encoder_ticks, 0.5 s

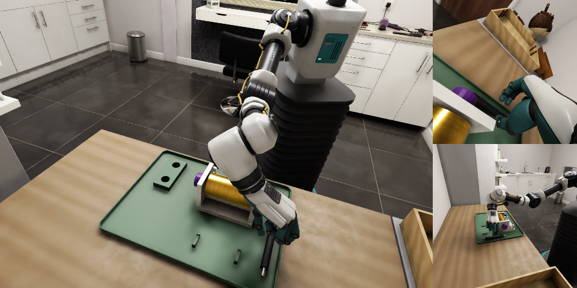R joints 63 25 53 54 -91 -72, 659 -365 54, 16 1 -99, 48 87 9, 27, tips 15 26 124, 23 67 125, 6 68 125, -10 40 66, -21 39 59. Torso joints 241. Base. Camera 952 -566 538, -78 16 -61, 14 99 7
2763,2336,2651,2658,1015,1228,27,15,26,124,23,67,125,6,68,125,-10,40,66,-21,39,59,241,0,0,2048

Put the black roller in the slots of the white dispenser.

2749,2334,2625,2660,1044,1202,27,15,25,124,23,68,125,6,68,126,-10,40,66,-21,39,59,240,0,0,2048
